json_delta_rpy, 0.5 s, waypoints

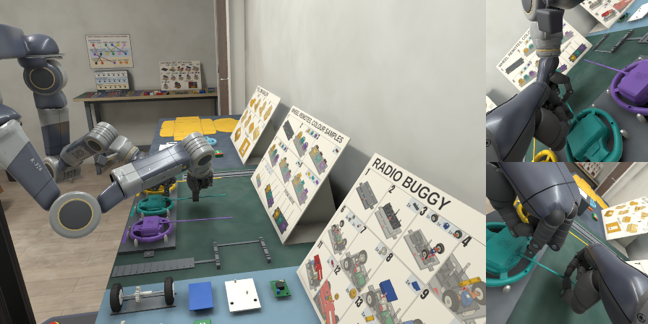R 505 4 29, -1 9 -100, 5 100 9, 0, tips 17 38 106, 19 51 108, 7 45 63, -10 43 56, -22 42 51. L 419 0 59, 29 0 -96, -93 23 -28, 0, tips 21 -44 80, 17 -49 125, 6 -43 75, -10 -40 66, -22 -39 60. Base. Camera 503 -911 473, 15 93 -34, 99 -16 -2

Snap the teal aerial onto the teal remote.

{"right": {"position": {"x": -0.1, "y": 0.0, "z": 9.0}, "rotation": {"roll": 0.1, "pitch": -0.3, "yaw": 0.3}, "thumb": {"thumb_x": 1.0, "thumb_y": 9.0, "thumb_z": -5.1}, "index": {"index_x": 2.0, "index_y": -8.7, "index_z": -5.9}, "middle": {"middle_x": 0.0, "middle_y": -0.8, "middle_z": 0.8}, "ring": {"ring_x": -0.1, "ring_y": 0.2, "ring_z": -0.1}, "little": {"little_x": 0.4, "little_y": 0.0, "little_z": -0.1}}, "left": {"position": {"x": -0.2, "y": -0.1, "z": 7.2}, "rotation": {"roll": 0.6, "pitch": 0.0, "yaw": -0.5}, "thumb": {"thumb_x": 0.3, "thumb_y": 0.5, "thumb_z": -0.1}, "index": {"index_x": 0.0, "index_y": 1.0, "index_z": 0.0}, "middle": {"middle_x": -0.2, "middle_y": 0.5, "middle_z": 0.1}, "ring": {"ring_x": 0.0, "ring_y": 0.0, "ring_z": -0.1}, "little": {"little_x": 0.4, "little_y": 0.0, "little_z": -0.3}}, "base": {"forward": 0.3, "left": -0.4, "turn_left": 0.0}}
